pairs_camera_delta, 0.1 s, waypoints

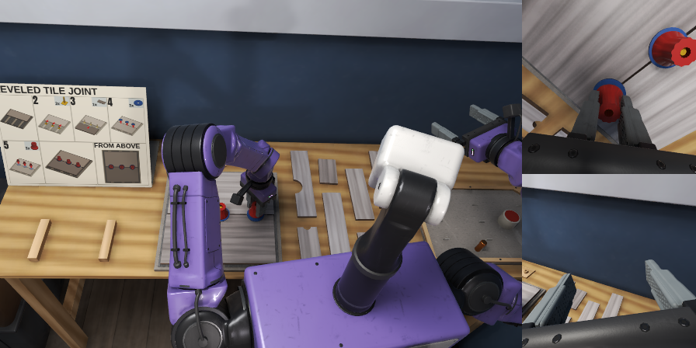R 448 -122 973, -35 -53 77, 90 -41 13, 94. L -13 94 1189, -6 62 78, -65 -62 44, 28. Base. Camera 1048, 6 -62 -78

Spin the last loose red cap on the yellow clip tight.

R: position x=-1 y=+0 z=+1 | L: position x=-1 y=+0 z=+0 rotation rx=-1.6 ry=+16.7 rz=+20.9 grip=-5 | base forward=+0 left=+0 turn_left=+0.1
